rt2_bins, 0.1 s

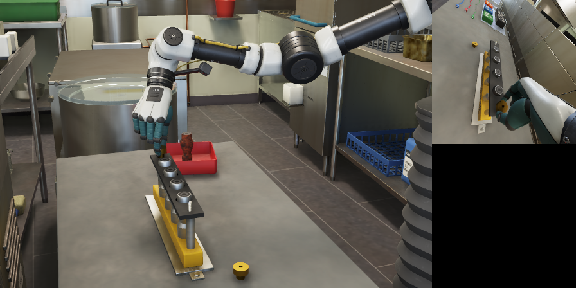R 543 -506 135, 0 0 -100, 73 68 0, 11, tips 14 28 124, 15 64 125, 7 44 70, -10 41 61, -21 40 56. Base. Camera 1088 447 538, -56 -76 -34, -81 59 0

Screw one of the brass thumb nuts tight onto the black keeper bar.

0 128 128 128 128 128 105 255 128 128 128 128 128 128 128 128 127 128 128 128 128 128 127 128 128 128
